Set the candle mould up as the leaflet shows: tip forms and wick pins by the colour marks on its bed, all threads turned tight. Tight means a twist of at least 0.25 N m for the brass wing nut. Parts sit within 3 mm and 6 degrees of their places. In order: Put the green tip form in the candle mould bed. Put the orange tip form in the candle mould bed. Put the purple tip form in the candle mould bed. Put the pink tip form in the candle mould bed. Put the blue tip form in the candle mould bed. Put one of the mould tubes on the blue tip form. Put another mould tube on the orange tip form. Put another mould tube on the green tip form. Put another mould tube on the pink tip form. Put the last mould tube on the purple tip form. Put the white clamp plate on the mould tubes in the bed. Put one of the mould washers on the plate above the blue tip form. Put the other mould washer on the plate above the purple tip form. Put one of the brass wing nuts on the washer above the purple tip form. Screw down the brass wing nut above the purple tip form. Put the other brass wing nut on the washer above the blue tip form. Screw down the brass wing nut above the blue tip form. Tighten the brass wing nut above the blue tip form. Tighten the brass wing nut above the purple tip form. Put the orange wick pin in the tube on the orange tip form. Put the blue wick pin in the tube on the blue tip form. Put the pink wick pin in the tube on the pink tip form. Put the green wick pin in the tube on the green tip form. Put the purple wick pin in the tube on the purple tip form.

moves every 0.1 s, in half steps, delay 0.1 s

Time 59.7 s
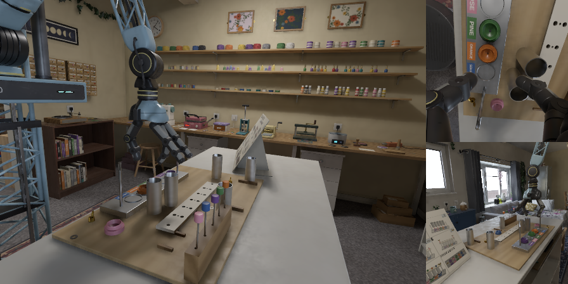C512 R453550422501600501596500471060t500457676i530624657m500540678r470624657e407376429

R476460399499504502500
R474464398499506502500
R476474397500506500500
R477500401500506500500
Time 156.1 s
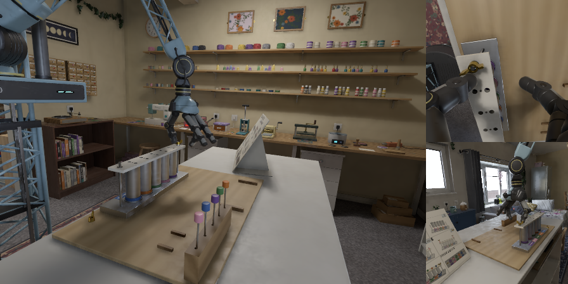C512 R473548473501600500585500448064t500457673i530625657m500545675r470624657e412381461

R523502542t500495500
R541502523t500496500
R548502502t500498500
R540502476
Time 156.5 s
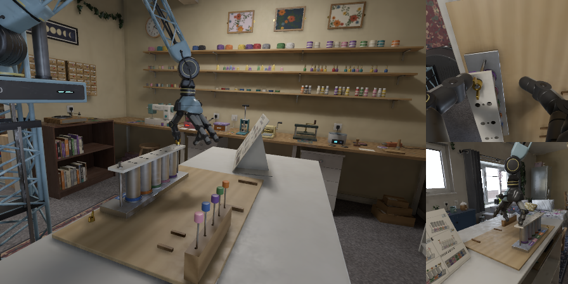C512 R479548479500600500586500448071t500451673i530625657m500545675r470624657e413383466

R526502460t500502500
R503502453t500504500
R481504453t500505500
R457504460t500505500
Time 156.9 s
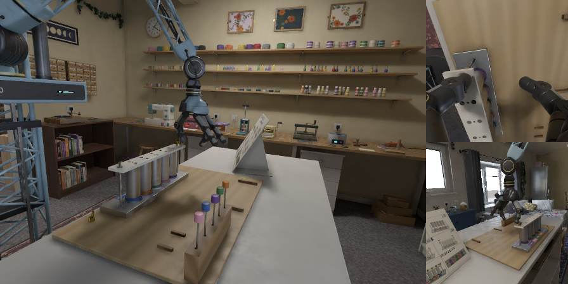C512 R483548473500600500585500447070t500451673i530625657m500545675r470624657e416385462

R450502485
R454504516
R464504537
R486504546t500497500
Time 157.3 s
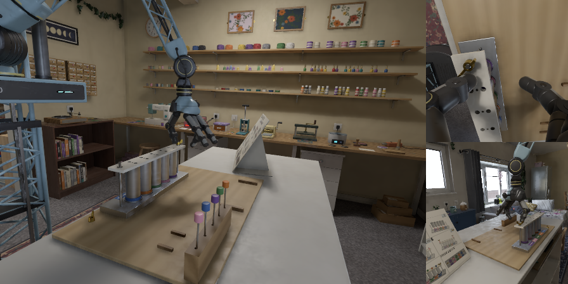C512 R474548471501600500585500448064t500457673i530625657m500545675r470624657e413381460

R507504548t500496500
R529502536t500495500
R544502519
R546502493
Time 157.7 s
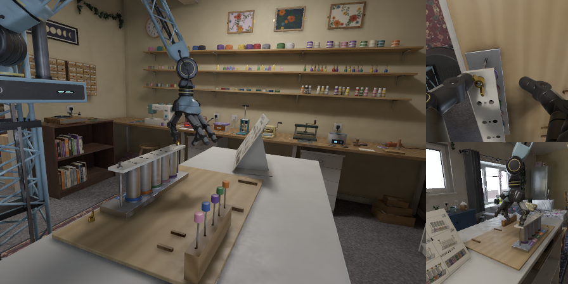C512 R477548479500600500586500448070t500452673i530625657m500545675r470624657e413383466

R538502471t500501500
R517502455t500503500
R496502451t500504500
R471502456t500505500
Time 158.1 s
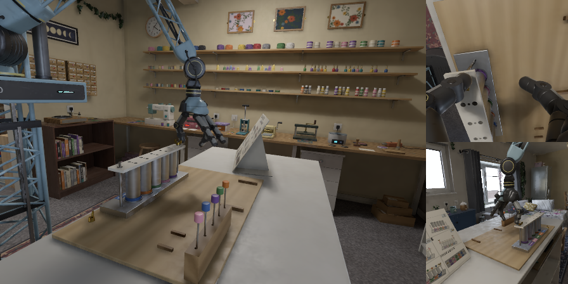C512 R484548474500600500585500448071t500450673i530625657m500545675r470624657e416385463

R454502472t500504500
R451504498
R456504522
R474504540t500497501
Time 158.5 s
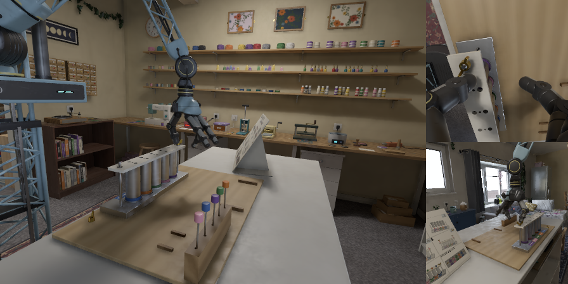C512 R475548470501600500585500448064t500457672i530625657m500545675r470624657e413382460

R492504548
R516504544t500495501
R534502533t500496500
R545502509
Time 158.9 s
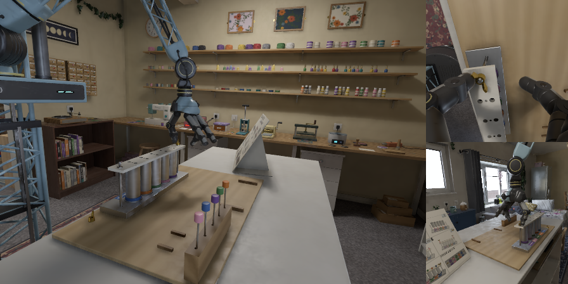C512 R475548479500600500586500448069t500453673i530625657m500545675r470624657e412382465

R544502484
R530502463
R512502453t500504499
R486502454t500505499
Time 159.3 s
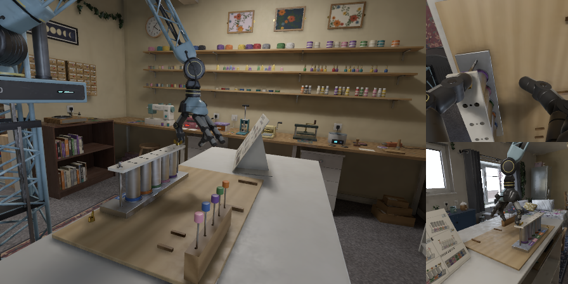C512 R483548476500600500585500448072t500449673i530625657m500545675r470624657e416385464

R463504456t500506499
R452502480t500503500
R450504506
R461504532t500498501
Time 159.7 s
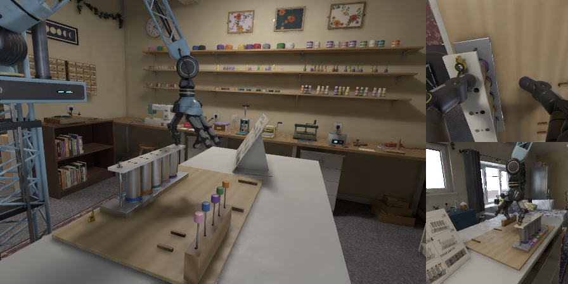C512 R477548469501600500585500447064t500457672i530625657m500545675r470624657e414383460

R478504546
R503504547t500495501
R521502542
R517494528t500496500
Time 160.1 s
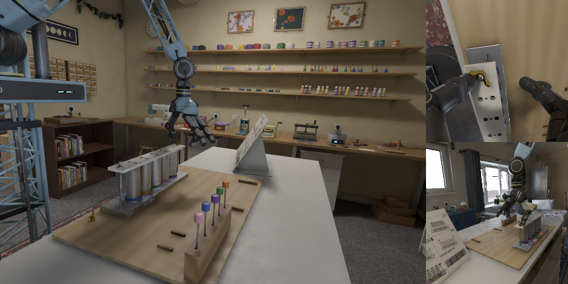C512 R474549477500600500586500448067t500454673i530625657m500545675r470624657e412382465

R503482511t500499500
R495470503
R495466503t500501500
R497478503
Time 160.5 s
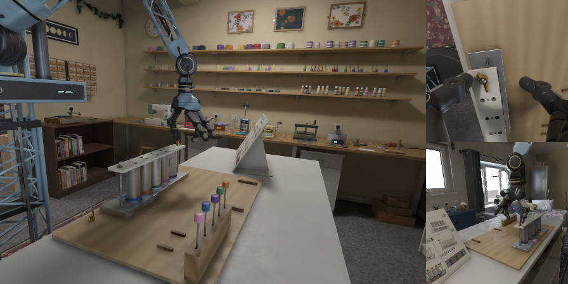C512 R475544480501600500585500448070t500452673i530625657m500545675r470624657e410381467

Rt500501500
Rt500501500
hold
R501498498t500502497m500498497
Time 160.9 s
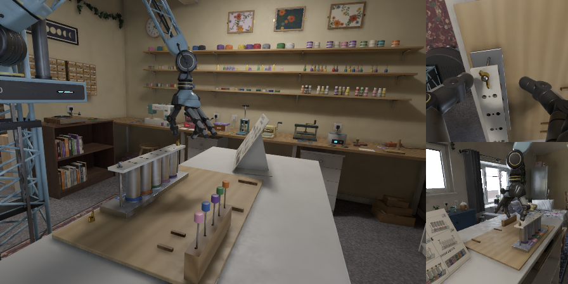C512 R475542480500600500585500448069t500452673i530625657m500545675r470624657e408379466

R499480498t500506492m500494492
R495462490t500509488m500492488
R478462462502498499500t500510487m500491488
R462478432506496495500t500509492m500491493
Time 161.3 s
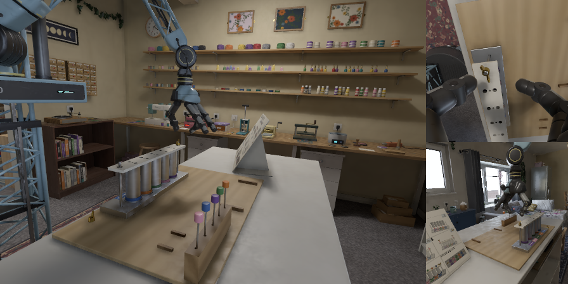C512 R474536479501600500586499448053t500460664i530625657m500537665r470624657e406376465

R449498410507496496500t500506496m500490497
R445514403507498496500t500504499m500494499
R443522402507498496500t500503500m500494500
R443522402507496496500t500503501m500497500e483486430
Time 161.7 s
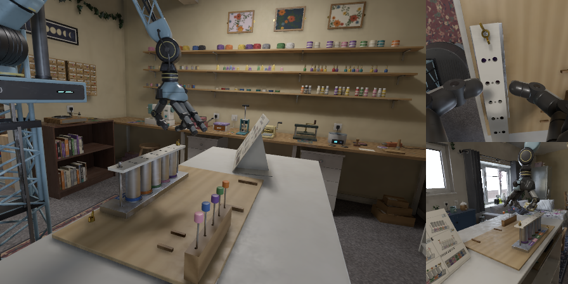C512 R463536460504600505587499450035t500469657i530625657m500527660r470624657e400369451

R443520402507496496500t500503501e482488440
R445520404506498493500t500504501e483492437
R446520407506498495500e485494431
R446520407507496496500e485498425
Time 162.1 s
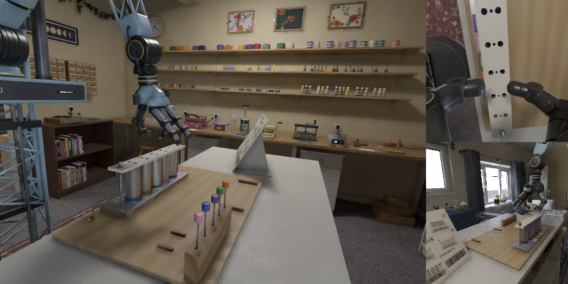C512 R452540440508599510588497453029t500472658i530625657m500525660r470624657e397367437

R449520410507496496500e483502422
R451520412506498495500e481504422
R450518414506498495500e480506421
R448518414507496496500e478508420
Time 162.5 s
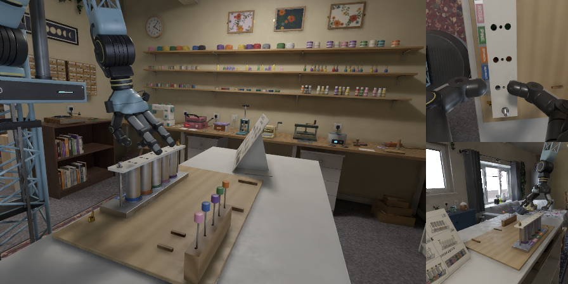C512 R441544421511598515589497454028t500474658i530625657m500525660r470624657e393368420

R449520410507496496500e477510422
R446522407506496495500e478514427
R448530409506496495500e483522424
R456548422505498497500e489536411
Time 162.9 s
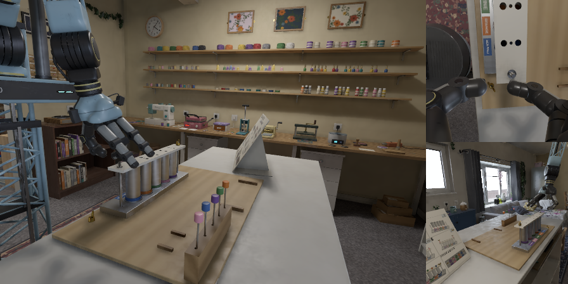C512 R430548402514597521590496457028t500474658i530625657m500525660r470624657e389370403

R467566442504498499500e495554398
R481582467e503568399
R491590487e509578400
R497594497e507586400
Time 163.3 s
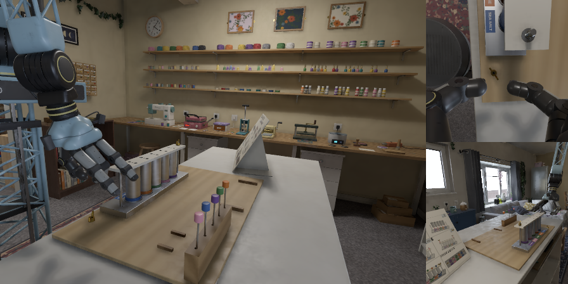C512 R424562392515596524591497458027t500474658i530625657m500525660r470624657e388381382

R501588498e499586406
R500572500e494576423
R499552502e492556443
R500526500e492528471
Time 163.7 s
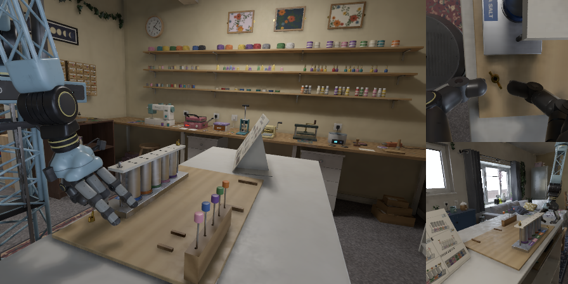C512 R424579392515596524591497458027t500474658i530625657m500525660r470624657e389399363

R500510500e493508488
Re495500496
hold
hold
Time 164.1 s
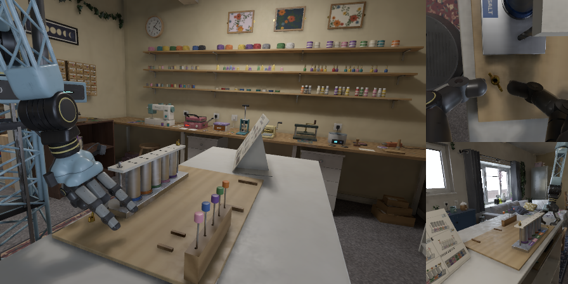C512 R424581392515596523591496458027t500474658i530625657m500525660r470624657e389403359

R499518502
R499536502
R500542500
R501534498
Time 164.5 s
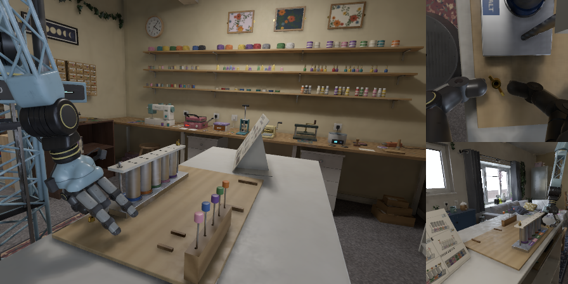C512 R424586392515596524591496458027t500474658i530625657m500525660r470624657e389407357

R500518500
R500508500
Rt500501501m500496500
Rt500502501m500495500
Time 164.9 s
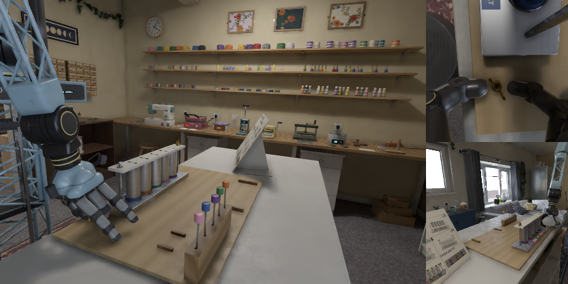C512 R424588392515596524591496458027t500474657i530625657m500524660r470624657e389411354

Rm500495500
Rt500503501m500495500
Rt500503501m500495500
Rt500503501m500495500
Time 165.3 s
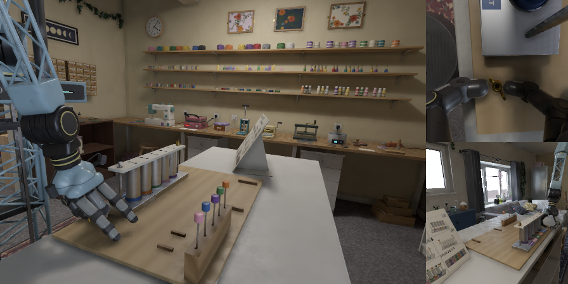C512 R424588392515596524591496458019t500476657i530625657m500518660r470624657e389411354

Rt500503501m500495500
Rt500503501m500495500
Rt500504501m500495500
Rt500500501m500498499
Rt500502499i500496504m500495497r500496503
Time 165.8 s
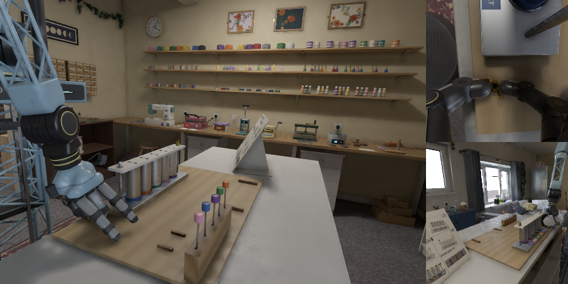C512 R424588392515596524591496458010t500479657i530625657m500513660r470624657e389411354

Rt500504498i500493506m500492495r500493506
Ri500493506r500492506
Rt500505499i500492506m500491496r500492506
Ri500492506r500492506
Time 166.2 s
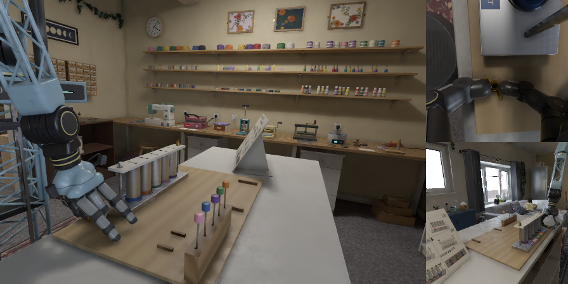C512 R424588392515596523591496458009t500479657i530618663m500512659r470621660e389411354

Ri500492506r500492506
Rt500506498i500492505
R500496500i500492505r500492506
R500478500
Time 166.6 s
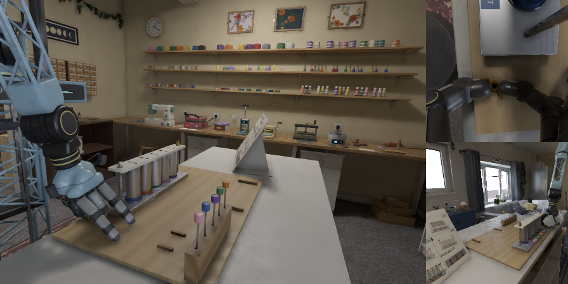C512 R424588392516596523591495458009t500479657i530608670m500512660r470619661e388412353

R499450502i500493504m500491495r500492506
R499426502t500504498m500492496r500492505e509410576
R501412502502502501500m500493496r500492505e508398594
R505408504500504500500i500497501m500492496r500492505e503398603
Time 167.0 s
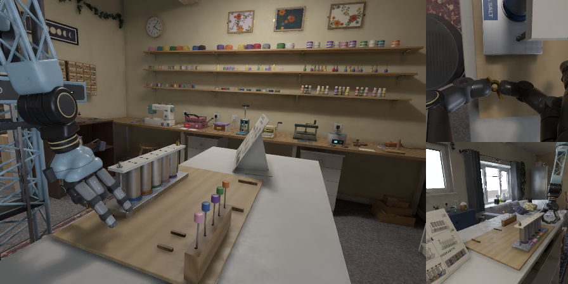C512 R424576392516596523590496458009t500480657i530601674m500512660r470608669e388400361

R508408507500514500500t500505498m500491495r500492505e495404603
R513410512502528501500i500498501r500491504e485410600
R521414521502546501500t500506498i500497501m500490495r500493503
R531424528502564501500r500495502
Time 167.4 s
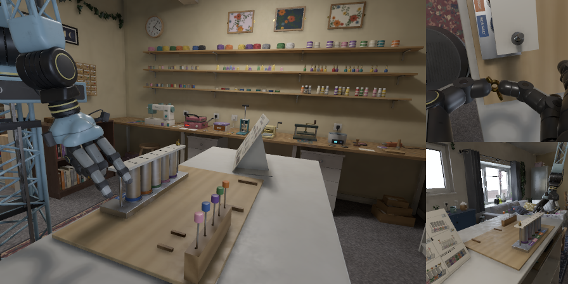C512 R426556394519596521583496444009t500480657i530598675m500512660r470598675e385380381

R538434534502574501500i500497501
R540444535500576500500
R529466529500564500500e466478509
R516492517500542500500e471504464
